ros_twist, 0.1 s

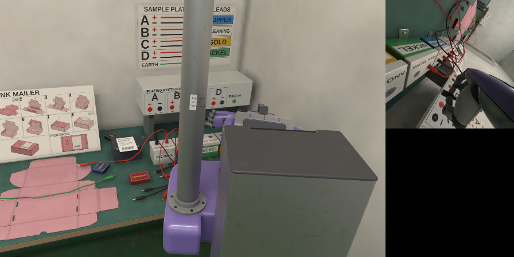R 689 76 176, 89 42 -17, -43 90 -8, 0, tips 17 37 105, 20 57 103, 7 33 71, -7 29 65, -16 31 57. Base. Camera -641 176 819, 88 -1 -47, 2 -100 5

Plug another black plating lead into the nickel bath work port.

twist: {linear: {x: 0.008, y: 0.002, z: 0.004}, angular: {x: 0.07, y: 0.02, z: -0.03}}
gripper: {position: 0.000}
thumb: {thumb_x: 0.000, thumb_y: 0.000, thumb_z: 0.000}
index: {index_x: 0.000, index_y: 0.000, index_z: 0.000}
middle: {middle_x: 0.000, middle_y: 0.000, middle_z: 0.000}
ring: {ring_x: 0.000, ring_y: 0.000, ring_z: 0.000}
little: {little_x: 0.000, little_y: 0.000, little_z: 0.000}
cmd_vel: {linear: {x: 0.000, y: 0.000}, angular: {z: 0.00}}
